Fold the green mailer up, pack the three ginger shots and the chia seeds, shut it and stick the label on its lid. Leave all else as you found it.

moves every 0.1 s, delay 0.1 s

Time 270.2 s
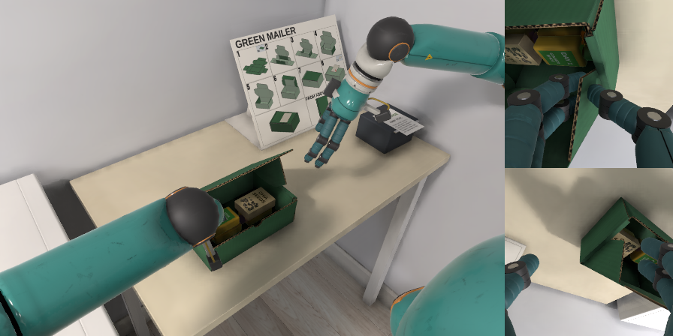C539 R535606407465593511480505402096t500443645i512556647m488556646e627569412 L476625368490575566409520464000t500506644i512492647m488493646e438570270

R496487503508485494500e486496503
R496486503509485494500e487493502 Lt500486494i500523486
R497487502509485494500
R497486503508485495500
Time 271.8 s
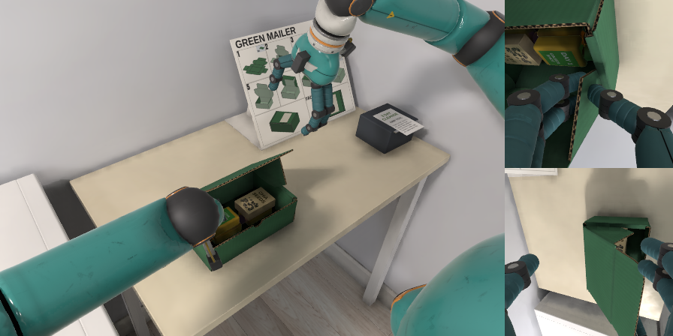C539 R517585403477593529558537428096t500443645i512556647m488556646e599555411 L476625368490575566409520464000t500506645i512492647m488493646e438569270

R455501475e457486486
R457504473e459488484
R459510472e458496483
R460516471500500500500e459505483
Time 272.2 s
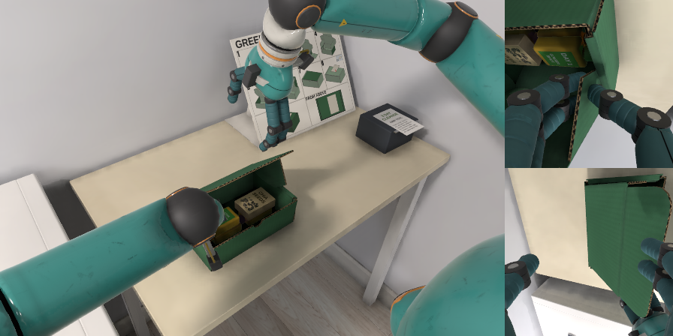C539 R498586391477593529558537428096t500443645i512556647m488556646e580551405 L476625368490575566409520464000t500506645i512492647m488493646e438569270

R462517472
R473512480
R489506491
hold
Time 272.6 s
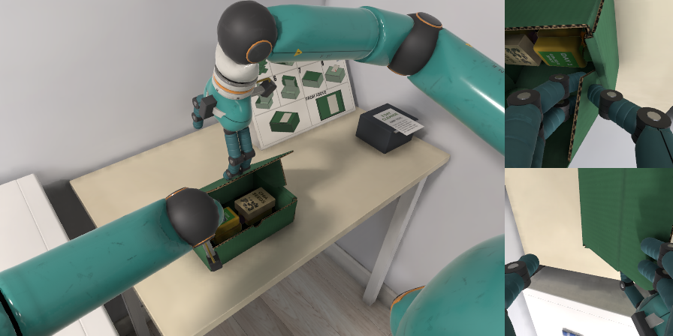C539 R485592381477593529558537427096t500443645i512556647m488556646e564553397 L476625368490575566409520464000t500506645i512492647m488493646e438569270

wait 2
R499500500
Lt500491497i500517491m500510496
R500501500 Lt500498499i500504498m500502499
R501502500 Lt500501500i500499500m500499500
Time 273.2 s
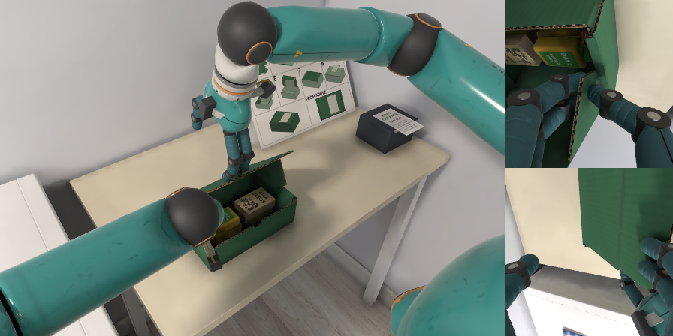C539 R485592381477593529558537428096t500443645i512556647m488556646e563553397 L476625368490575566409520464000t500507645i512492647m488493646e438569270

R501503500499501499500 Lt500502500i500498500m500498500
L502498498t500504500i500497500m500497500
L507487491t500505500i500495499m500496500e499504495
L509478485499500499500t500506500i500496499m500496500e498504490
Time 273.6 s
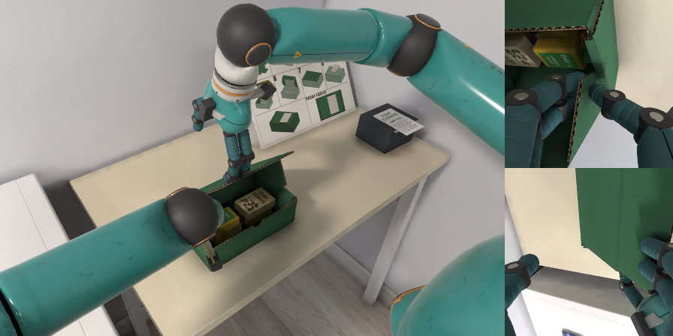C539 R485593381478593529558536427096t500443645i512556647m488556646e563553397 L476625367491575565409520464003t500509645i512489648m488490646e438569270

L503480480495501498500i500498499e498498485
L493485480493502497500m500499500
R500501500 L483492479490503496500
L476495479488503496500
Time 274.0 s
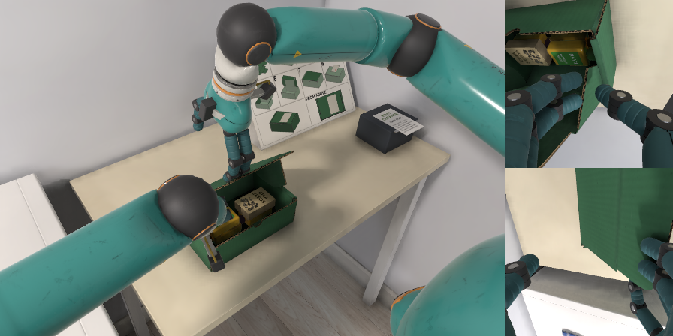C539 R485593381478593528558536427096t500443645i512556647m488556646e563553397 L477617359494579561409521464012t500515645i512486647m488486646e437568264

L473496478488503496500
R501503499499500499500 L475498481489505497500
R503510496497500498500 L484504492494510500500
R504516494496500497500 L492510503499515504500
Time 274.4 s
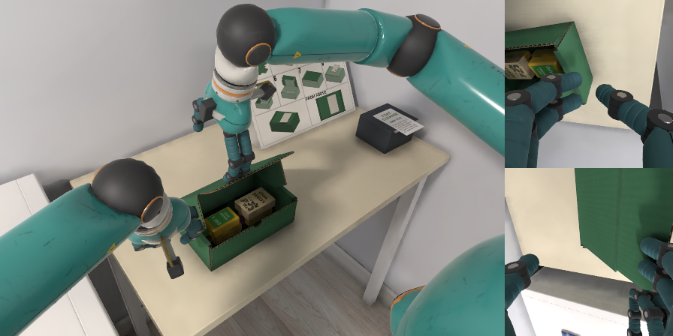C539 R485593381478594528558535427096t500443645i512556647m488556646e563553397 L467616350502588547408520466012t500515645i512486646m488486646e438563253

R505519493496500497500 L496512507501516506500
R505519493496500497500 L496511507502516506500
R505519493496500497500 L495512506502517505500
R505519494496500497500 L495512506502517505500e500502504
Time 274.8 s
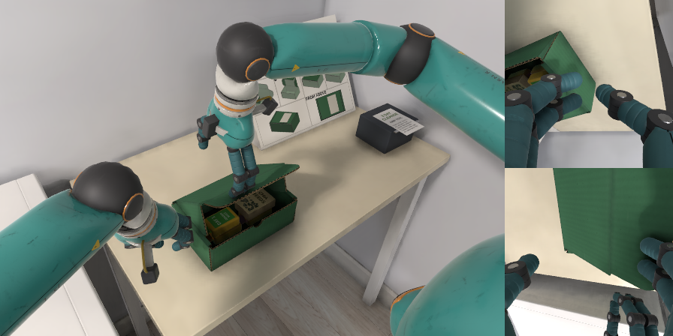C539 R488601378483596522559528425096t500443645i512556647m488556646e563558398 L464620351507589546402514488012t500515645i512486646m488486646e437566254

R505519494495500497500 L495512507502516506500e499503503
R504518495495500497500 L496511507502516506500
R503518495495500496500 L496512506502516505500
R502516496495500496500i500502500 L496510507502516504500
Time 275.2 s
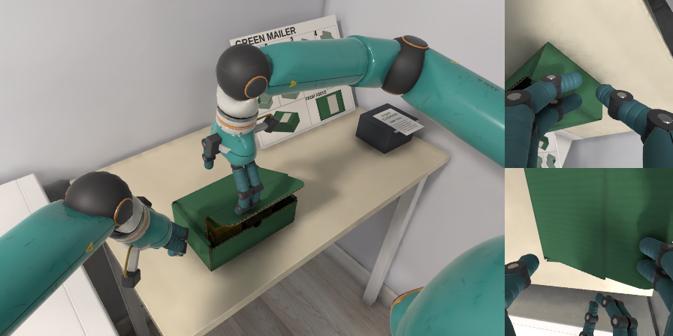C539 R490609375488598515560520423095t500443645i512555647m488555646e563563399 L462626354511588545401505513012t500515645i512486646m488486646e437568256

R502516498494500496500 L497510507503517502500
R502516499494500496500m500501500 L498509507504517500500
R501516499494500495500i500502500 L499508507504516498500
R501517499495500495500 L500508508505516497500
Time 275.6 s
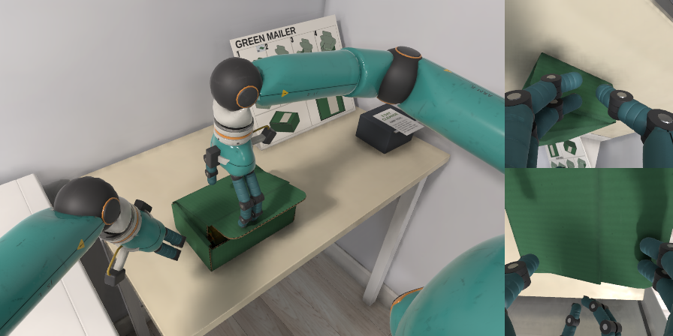C539 R491616374494600507561509422096t500443645i512555647m488556646e562567399 L461630357520587545408501538012t500515645i512486646m488486646e437572258

R501517498495500496500i500502500 L501508508505517497500
R501516499494500496500 L501508508504517497500
R501516499494500496500i500502500 L501508508504517497500
R501514499495500497500 L500508509505517497500
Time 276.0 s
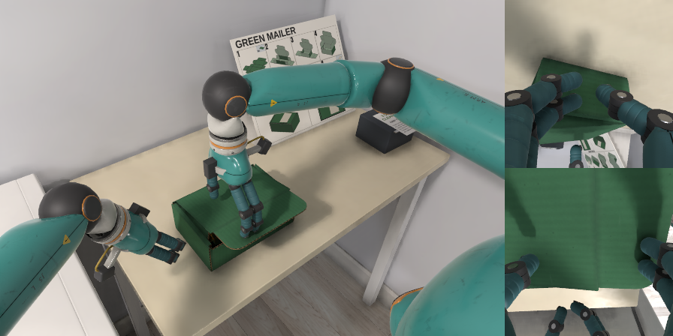C539 R492623373501600498562498421096t500443645i512556647m488556646e561572398 L462633360535583544420502560012t500515645i512486646m488486646e437578261

R500508499497500498500 L500508508505516497500
R500503500 L501507507504514497500
L501504504502509498500
hold
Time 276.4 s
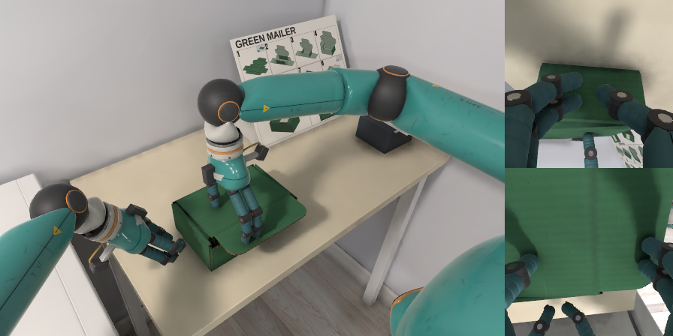C539 R492627372505600493562492422097t500443645i512557647m488556646e560575398 L462637364549578540436500577012t500515645i512486646m488486646e437584267

hold
Ri500499500
hold
hold
Rt500501500 L499501500
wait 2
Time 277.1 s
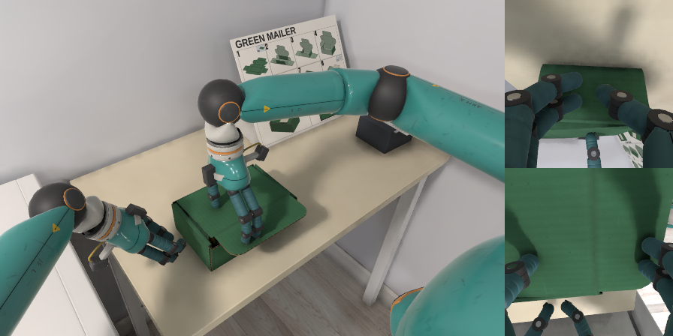C539 R492627372505600494562492422097t500443645i512557647m488556646e560575398 L462637364550577539439500579012t500515645i512486646m488486646e437585268

Ri500498499
hold
Rt500501501i500499500 Lt500502501i500499501m500498501
Lt500518505i500482504m500482504
Lt500551502i500454502m500451502
R500501500500500500500 Lt500569489i500435493m500428490
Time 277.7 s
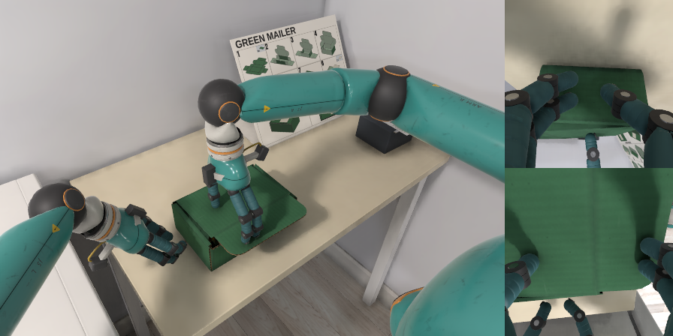C539 R492627372505600494562492422096t500443646i512556646m488556646e560575398 L462637364550578539439500579032t500526649i512476649m488476649e437585268

Rt500501500 Lt500561481i500433480m500434481
Lt500541478i500452478m500455478
Lt500521485
hold
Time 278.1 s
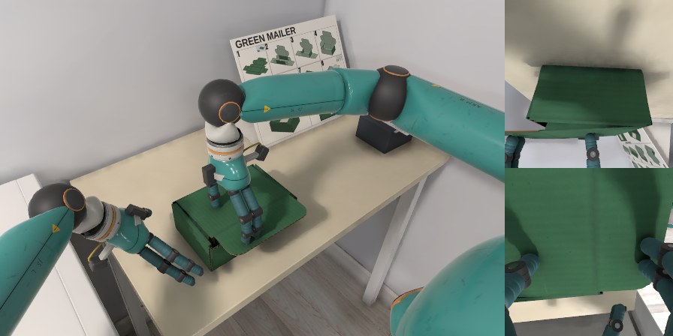C539 R492627372505600494562492422096t500443646i512556646m488556646e560575398 L462637364550578539439500579126t500595632i512403633m488403633e437585268

hold
Li500499499
Ri500500501 L501502502501500500500
L505507505503501497500
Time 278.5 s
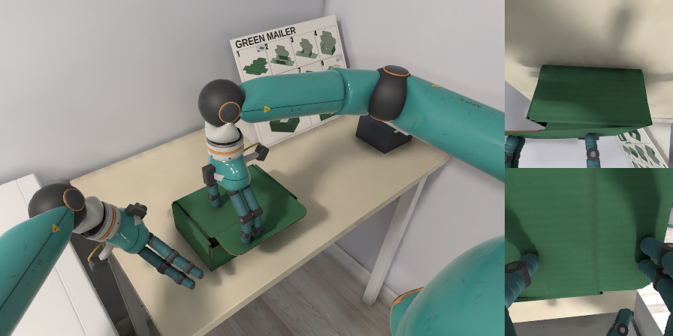C539 R492627372505600494562492422096t500443646i512556646m488556646e560575398 L462637364550577539439500579126t500602626i512398629m488398629e437585268

Rt500500499 L508512508504503493500
Ri500501500 L510513509505504492500
L510512510505503493500
L512509510504502495500
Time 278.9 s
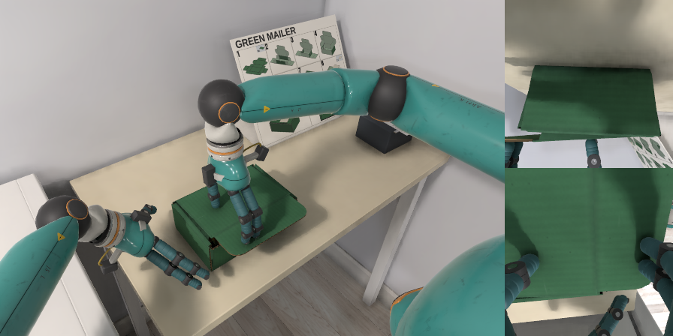C539 R492627372505600494562492422096t500443645i512556647m488556646e560575398 L466642368558570541442500581126t500602625i512398628m488398629e438591270

L513507510503501497500
L514506510502500497500e503505508
L512505509501500497500
L507503505
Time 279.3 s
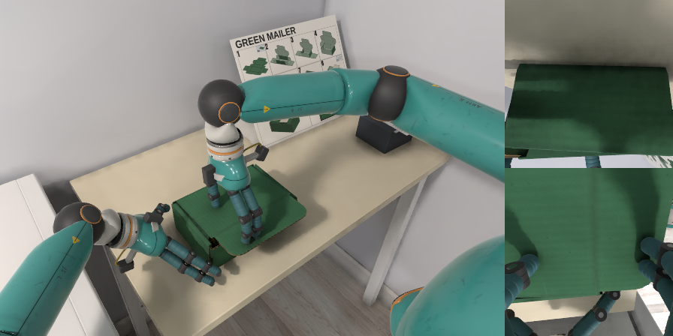C539 R492627372505600494562492422096t500443645i512556647m488556646e560575398 L471645372563565543443500582126t500602625i512398628m488398629e440596273

hold
Ri500500499
hold
Lt500494505i500507504m500507504
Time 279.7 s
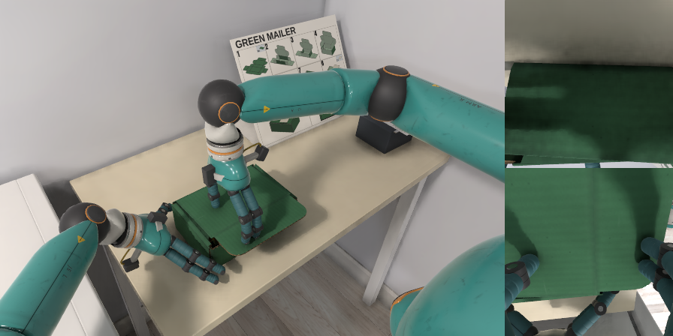C539 R492627372505600494562492422096t500443645i512556647m488556646e560575398 L472645373563564543443500582126t500602625i512398628m488398629e440596275

Lt500488510i500514508m500513508
Lt500488510i500513508m500513508
Lt500488509i500512508m500512508
Lt500489508i500512508m500512508
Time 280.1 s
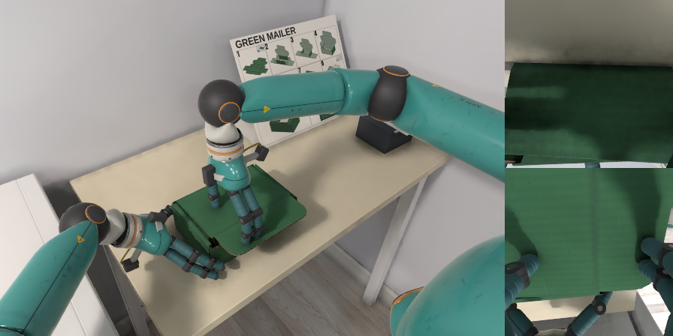C539 R492627372505600494562492422096t500443645i512556646m488556646e560575398 L472645373563564543443500582126t500591635i512410636m488410636e440596274

Lt500489508i500511508m500512508
Rt500500501 Lt500502499i500511507m500512507
Rm500499501 Lt500499500i500505502m500502501
Lt500488506i500506502m500510504
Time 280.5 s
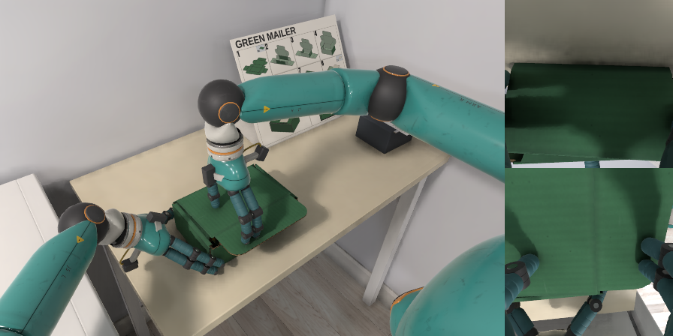C539 R492627372505600494562492422097t500443645i512556646m488556646e560575398 L472645373563564543443500582126t500587639i512423645m488418642e440596274

Rm500499500 Lt500475510i500512503m500514505
Lt500470510i500518505m500520507
Lt500474508i500519505
L501500500500500500500t500474508i500524506m500522507
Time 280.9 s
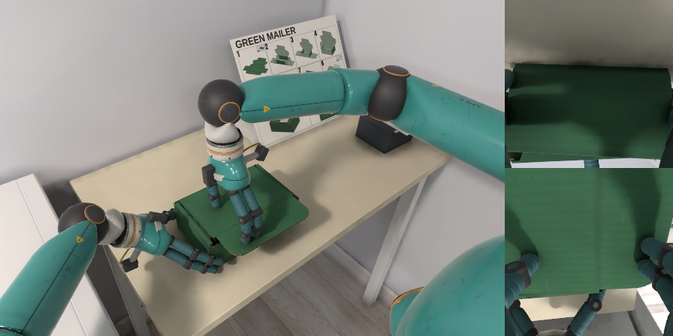C539 R492627372505600494562492422096t500443646i512556646m488555647e560575398 L472645373563564544443500582126t500579642i512424645m488421643e440596274

Rm500501500 Li500525507
hold
hold
hold
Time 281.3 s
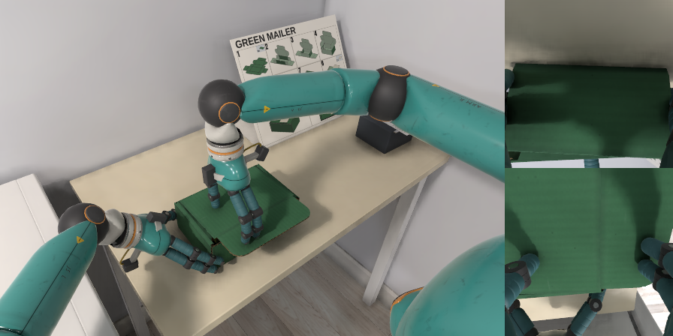C539 R492627372505600494562492422096t500443646i512556646m488556647e560575398 L472645373563564544443500582126t500578643i512424645m488422643e440596274

Rt500500499
Lt500476507i500526506m500520507
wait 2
R502502498504500503500
R504503496508501506500t500500501 Li500527507
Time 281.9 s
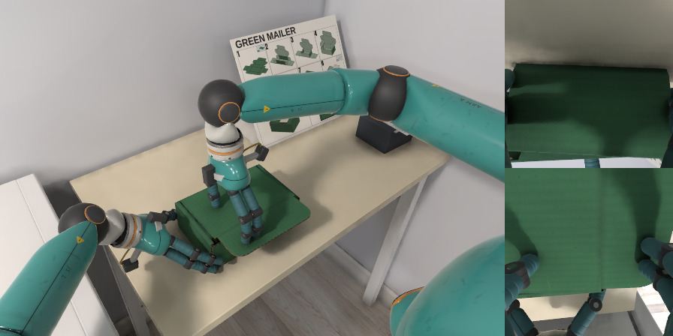C539 R492627372505600494562492422096t500443645i512556646m488556647e560575398 L472645373563564544443500582126t500578643i512425645m488422644e440596274

R505504496510501507500
R505505496510501507500m500499500
R505505496510501507500
R505505497510501507500
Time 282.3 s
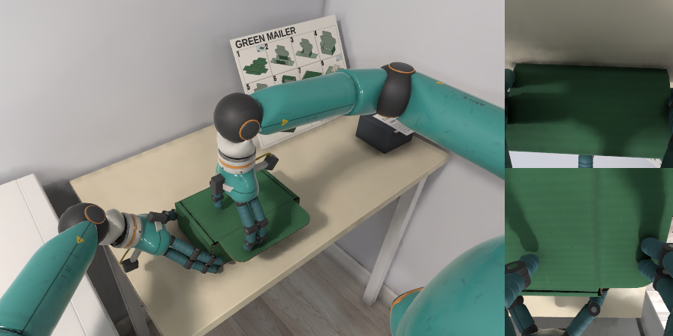C539 R494628371495600507561509421096t500443646i512556646m488556647e563574400 L472645373563564544443501582126t500578643i512425646m488422644e440596274

R503506499510501507500m500501500
R501508501510500507500 Lt500477507i500528506m500519506
R500509503510500507500m500503501
R499508504510500507500
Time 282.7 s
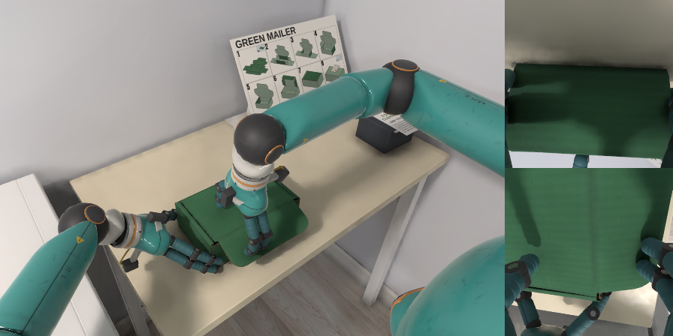C539 R494630370484597521558526423095t500443646i512556646m488554646e565574401 L472645373563564544443500582126t500578643i512425646m488422644e440596274

R499507503509500505500 Li500528507m500517506
R499506502508500504500i500500501 Lt500482507i500521506m500512505
R503505497508500505500i500499501 Lt500486505i500518505m500508503
R507504492508500506500 Lt500489505i500516505m500507503
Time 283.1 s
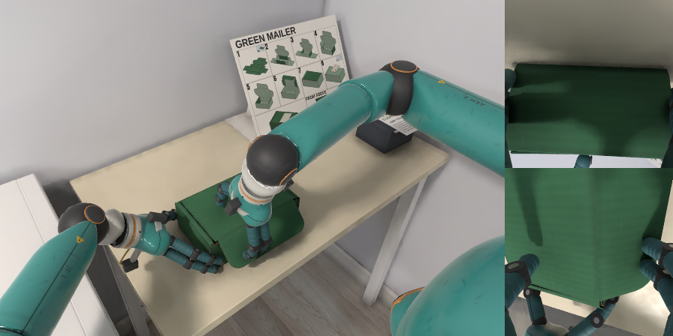C539 R494632371476592532555540426097t500443646i512557646m488557647e564574401 L472645373563564543443501582126t500579643i512425646m488423644e440596274

R509503489508500505500m500499500e495498497 Lt500481507i500526506m500513505
R509502488506500503500e494497496 Lt500477508i500529507m500516506
R508500489501500500500 Lt500470509i500535508m500522508
R506499491497500498500
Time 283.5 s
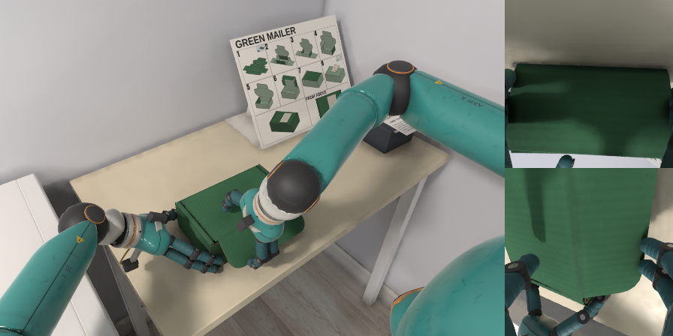C539 R497632367470586540552551431096t500443646i512555647m488556647e563573400 L472645373563564543443501582126t500579643i512426646m488423644e440596274

R504497495494500495500 Lm500520507
R502496497492500494500
R500498499494500496500 Lt500470508i500519503m500526508
Lt500480503i500502499m500522504
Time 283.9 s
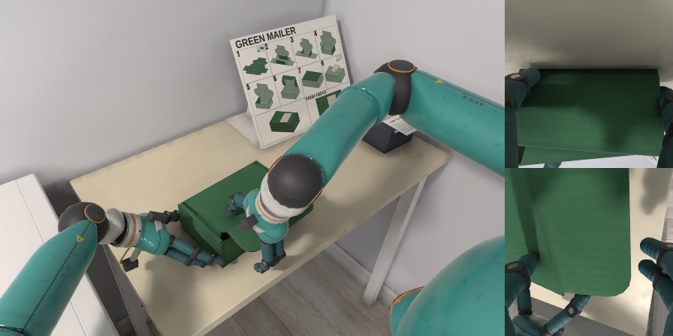C539 R499631364474590535554544428096t500443646i512556647m488556647e563573400 L472645373563564543443500582121t500572646i512445652m488422644e441596275

Lt500521494i500473493m500489496
Lt500530491
Lt500524493i500480495
Lt500507497
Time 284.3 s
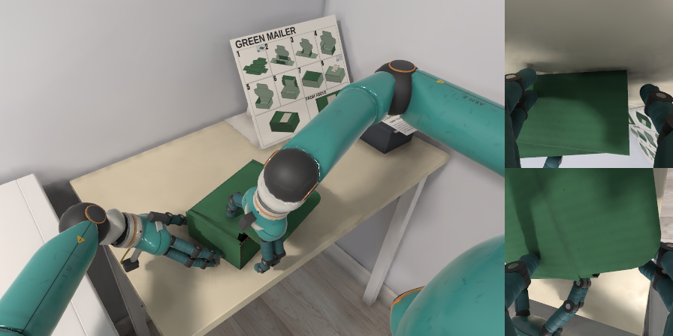C539 R499631364476592532555540427096t500443646i512556647m488556647e564573400 L472645373563564544443500582113t500567648i512437649m488436649e440596274

Lt500499500
hold
Lt500498501
L497497499500499501500
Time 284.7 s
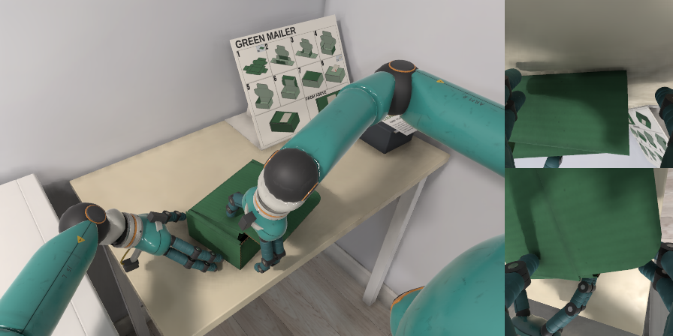C539 R499631364476592532555540427096t500443646i512556647m488556647e564573400 L472645373563564544443500582126t500573645i512430647m488430647e440596274

L489485495498497505500
L483475493497495509500
R500499500 L484474497496494512500
L489479502494493513500
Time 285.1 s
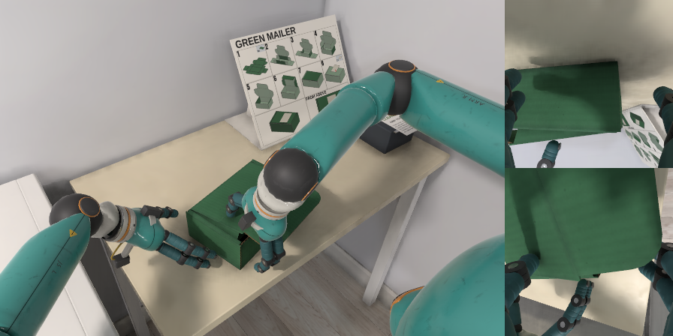C539 R499631364476592532555540427096t500443646i512556647m488556647e564573400 L468639371556570545439498580125t500572646i512430647m488429647e439590272

L491480506494492514500
L492481507494492514500
L492481508494492514500
L493482512495492514500
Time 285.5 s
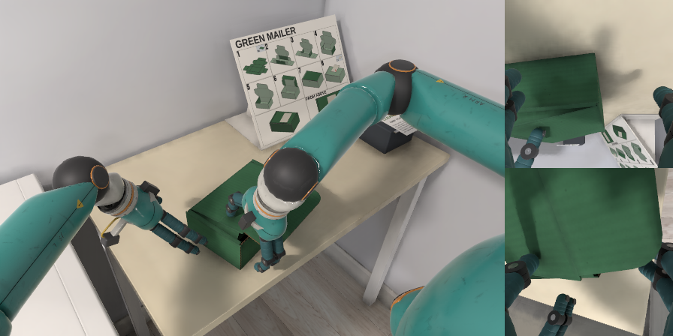C539 R499631364476592532555540427096t500443646i512556647m488556647e564573400 L463631373536583543432492573125t500572646i512430647m488429647e438578274

L496483519495492514500
L498484525494492514500
L499484528494492515500
L500485529495492515500
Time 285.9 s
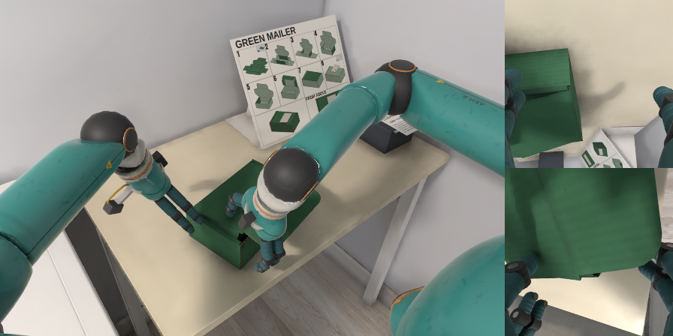C539 R499631364476592532555540427096t500443646i512556647m488556647e564573400 L460623381513592538426484565125t500572646i512430647m488429647e441570285

L500485529495492514500
L500488527495492513500
L500498522496493511500
L500506516497495509500
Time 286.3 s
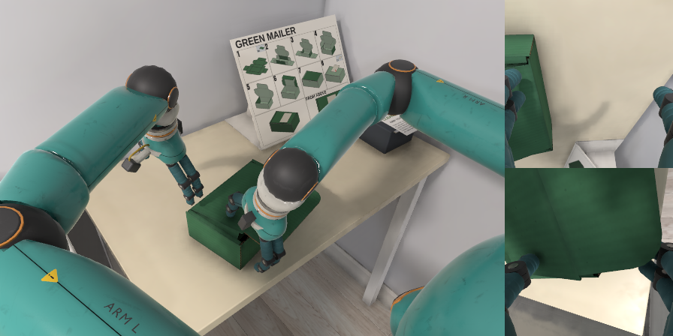C539 R499631364476592532555540427096t500443646i512556647m488556647e563573400 L459617393490595530423474558125t500572646i512430647m488429647e450563302

L499505508
hold
hold
hold
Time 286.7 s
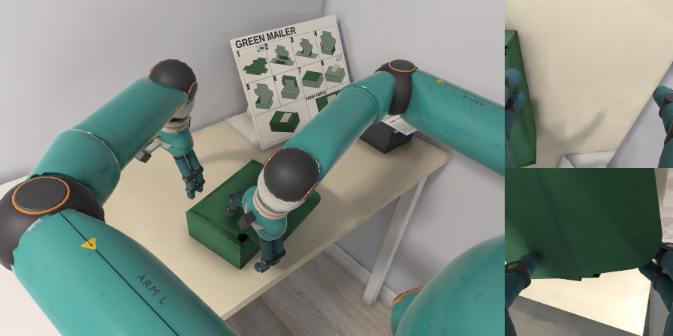C539 R499631364476592532555540427096t500443646i512556647m488556647e564573400 L458619397481595526422469555125t500572646i512430647m488429647e454563308

hold
hold
L501500500
hold
L501501500
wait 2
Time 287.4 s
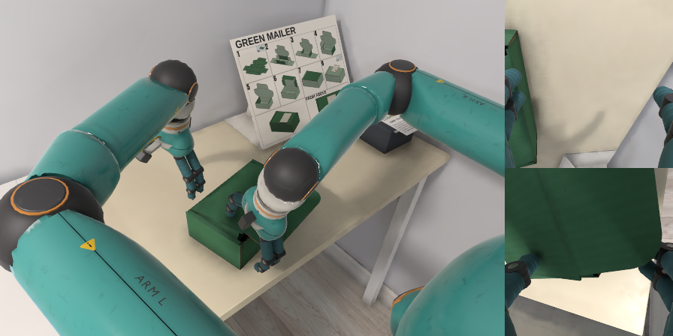C539 R499631364476592532555540427096t500443646i512556647m488556647e564573400 L458619397481595527422469555125t500572646i512430647m488429647e454563308

L500505501497500498500
L501510502494500496500
L501513503493501495500
L501512502494501496500
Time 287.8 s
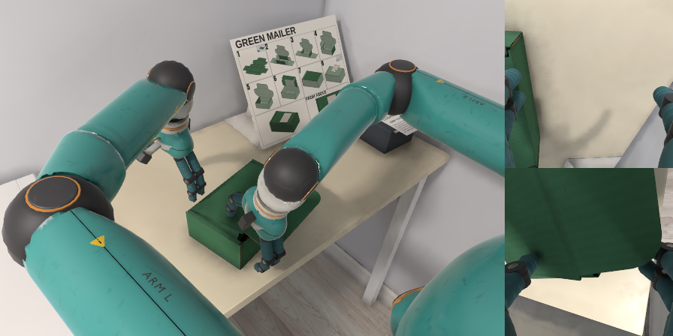C539 R499631364476592532555540427096t500443646i512556647m488556647e564573400 L459622397485597521421475557125t500572646i512430647m488429647e456564310

L500510501496500497500
L500507500
L500506500
L500507500
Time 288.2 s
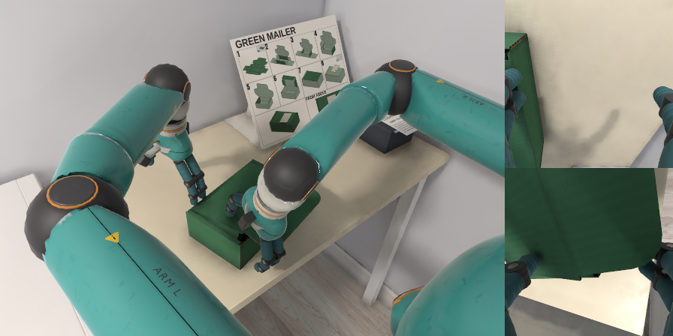C539 R499631364476592532555540427096t500443646i512556647m488556647e564573400 L459625398489598517421481558125t500572646i512430647m488429647e458567314

hold
L500507500i500499500
hold
hold
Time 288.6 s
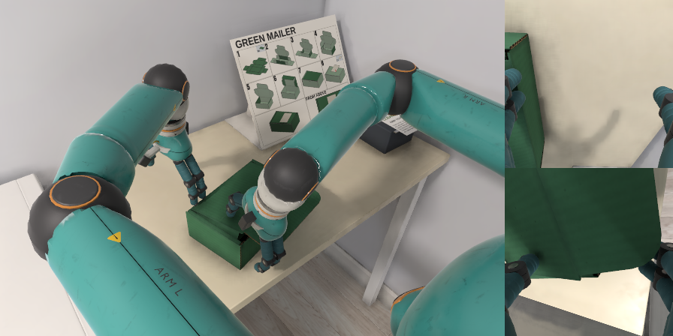C539 R499631364476592532555540427096t500443646i512556647m488556647e564573400 L459625398490598516421483558125t500572646i512430647m488429647e458567314

R509499493500493500500
R517498488499486499500
R518496490497485497500
R515495496495488495500 Li500498500
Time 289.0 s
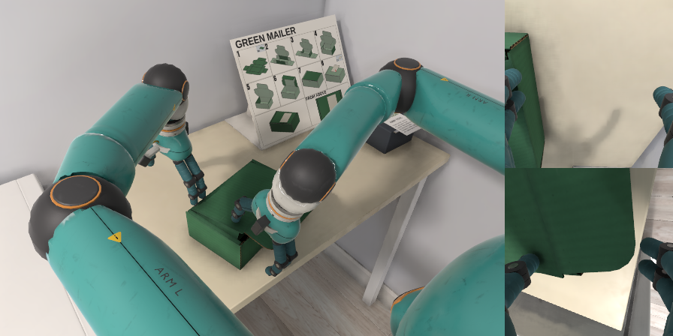C539 R504630361473592528565539434096t500443646i512556647m488556647e566573402 L459626398491598516421483558125t500572646i512430647m488429647e459567314

R511494504492491491500
R508493511490494488500
R507492515489496487500
R506492517489497487500 Li500498499
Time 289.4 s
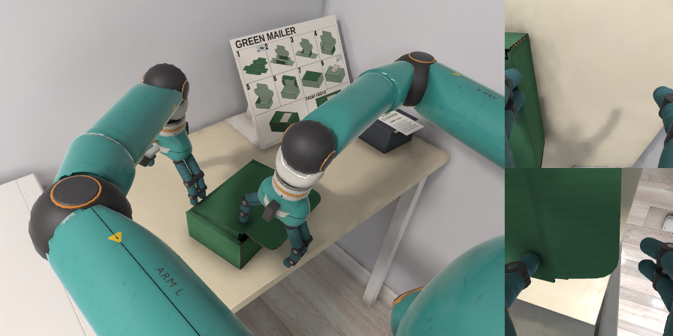C539 R509628362482597516576524439096t500443646i512556647m488556647e572572405 L459625398491598516421483559125t500572646i512430647m488429647e459567314

R506493520489498487500
R507493523490499487500
R506495526491500489500
R503497528492500491500
